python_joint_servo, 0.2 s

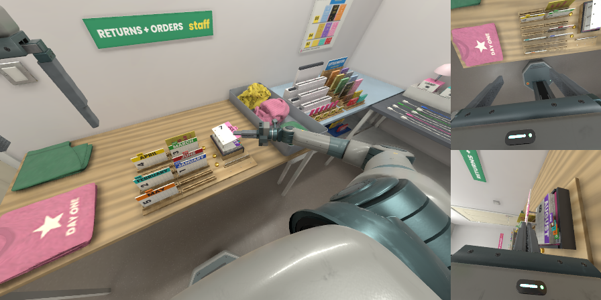R joints 13 66 -34 95 -17 33 -19, 614 -355 932, 62 77 -15, -5 -15 -99, 2. L joints 122 37 -85 112 -56 102 -100, 461 154 1279, 0 0 -100, 0 -100 0, 128. Torso joints 740. Base. Camera 124 -38 1463, 59 -31 -75, -46 -89 0
right.servo_j([0.227, 1.158, -0.585, 1.655, -0.297, 0.584, -0.327])
right.gripper.move(0.002)
left.servo_j([2.133, 0.644, -1.476, 1.956, -0.980, 1.782, -1.743])
left.gripper.move(0.128)
torso.move(0.740)
base.move(0.000, 0.000, 0.000)

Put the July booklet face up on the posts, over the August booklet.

right.servo_j([0.216, 1.136, -0.583, 1.631, -0.300, 0.597, -0.347])
right.gripper.move(0.000)
